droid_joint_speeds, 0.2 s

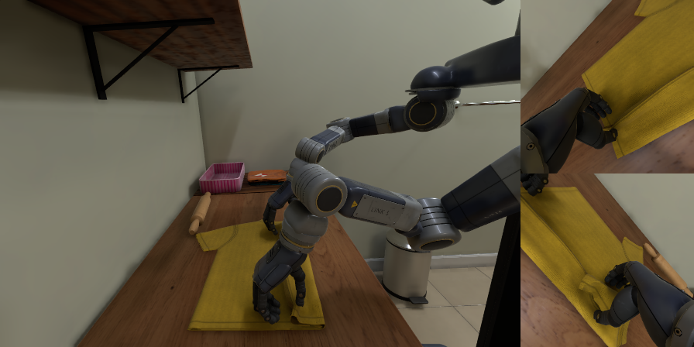R joints 47 77 -99 101 54 -63 45, 498 -143 41, -13 -4 -99, 95 28 -14, 60, tips 15 9 124, 21 84 125, 4 84 125, -12 84 122, -28 86 109. L joints -47 46 60 92 -34 -93 -21, 510 145 36, -27 0 -96, -96 1 27, 30, tips 15 -24 124, 21 -70 125, 4 -69 125, -12 -70 121, -28 -71 109. Torso joints 515. Base. Camera 521 521 394, 7 -96 -27, -100 -6 -5

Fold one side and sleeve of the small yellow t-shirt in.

[0.44, -0.26, -0.18, 0.43, -0.84, 0.34, 0.32, 0.38, 0.000, 0.000, 0.000, 0.000, 0.000, 0.000, 0.000, 0.000, 0.000, 0.000, 0.000, 0.000, -0.001, 0.005, 0.000, 0.01, -0.04, -0.02, -0.03, 0.12, 0.30, 0.03, 0.68, 0.000, 0.000, 0.000, 0.000, 0.000, 0.000, 0.000, 0.000, 0.000, 0.000, 0.000, 0.000, 0.000, 0.000, 0.000, 0.000, 0.000, 0.000, 0.00]
